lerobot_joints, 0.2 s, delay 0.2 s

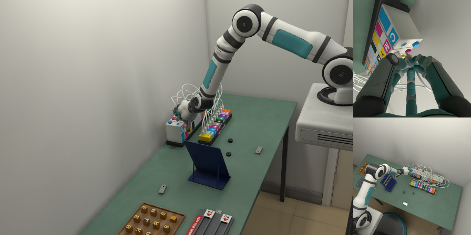R joints 2 59 97 38 -33 -21, 772 -103 985, 73 -36 -58, 54 -23 81, 5, tips 0 -9 142, 12 -4 148, 9 7 143, -9 7 143, -12 -4 148. Torso joints 866. Base. Camera 23 1170 1775, 45 -75 -48, -88 -46 -10
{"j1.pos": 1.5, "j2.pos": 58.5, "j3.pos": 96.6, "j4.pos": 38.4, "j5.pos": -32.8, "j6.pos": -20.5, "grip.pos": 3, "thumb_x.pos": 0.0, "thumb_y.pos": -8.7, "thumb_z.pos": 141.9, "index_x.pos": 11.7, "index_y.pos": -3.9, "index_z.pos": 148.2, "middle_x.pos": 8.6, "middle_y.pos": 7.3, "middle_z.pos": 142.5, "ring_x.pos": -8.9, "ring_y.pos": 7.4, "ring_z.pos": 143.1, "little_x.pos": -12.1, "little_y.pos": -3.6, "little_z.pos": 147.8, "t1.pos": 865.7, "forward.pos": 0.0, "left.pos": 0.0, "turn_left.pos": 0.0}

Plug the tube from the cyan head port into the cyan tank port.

{"j1.pos": 2.1, "j2.pos": 61.7, "j3.pos": 92.6, "j4.pos": 37.9, "j5.pos": -32.5, "j6.pos": -20.2, "grip.pos": 0, "thumb_x.pos": 0.0, "thumb_y.pos": -3.3, "thumb_z.pos": 138.3, "index_x.pos": -11.7, "index_y.pos": 3.7, "index_z.pos": 132.0, "middle_x.pos": -0.5, "middle_y.pos": -0.7, "middle_z.pos": 135.1, "ring_x.pos": 0.4, "ring_y.pos": -1.1, "ring_z.pos": 134.8, "little_x.pos": 9.0, "little_y.pos": 3.3, "little_z.pos": 133.1, "t1.pos": 865.8, "forward.pos": -0.2, "left.pos": 0.0, "turn_left.pos": 0.0}
